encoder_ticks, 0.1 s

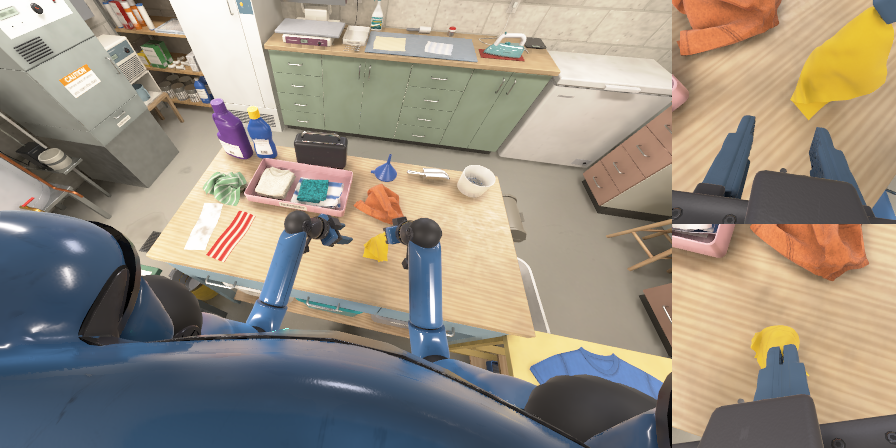R joints -14 1 122 6 -93 -9, 502 -85 193, 46 22 -86, 43 -90 0, 2. L joints -6 -5 118 29 -82 -44, 484 68 161, 41 -52 -75, -80 -59 -2, 50. Torso joints 839. Base. Camera 97 15 850, 52 11 -85, 21 -98 0
1886,2060,3440,2114,990,1941,2,1984,1994,3387,2378,1111,1544,50,839,0,0,2048

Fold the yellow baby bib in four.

1892,2083,3459,2114,954,1945,0,1995,1977,3398,2415,1132,1526,55,839,0,0,2048
